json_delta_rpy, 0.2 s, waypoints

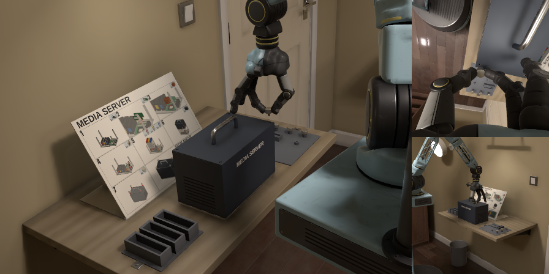R 540 -199 227, -1 0 -100, 93 36 0, 14, tips 0 -19 174, 30 94 176, 0 18 178, -30 96 176. Base. Camera -272 776 796, 66 -59 -46, -70 -71 -8

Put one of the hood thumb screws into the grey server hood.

{"arm": {"position": {"x": -0.2, "y": 0.1, "z": -7.1}, "rotation": {"roll": 0.3, "pitch": -0.4, "yaw": 0.1}, "grip": 0.00, "thumb": {"thumb_x": 0.0, "thumb_y": 36.4, "thumb_z": -21.0}, "index": {"index_x": 0.0, "index_y": -0.3, "index_z": 0.1}, "middle": {"middle_x": 0.0, "middle_y": -55.9, "middle_z": -41.0}, "ring": {"ring_x": 0.0, "ring_y": 0.4, "ring_z": -0.1}}}
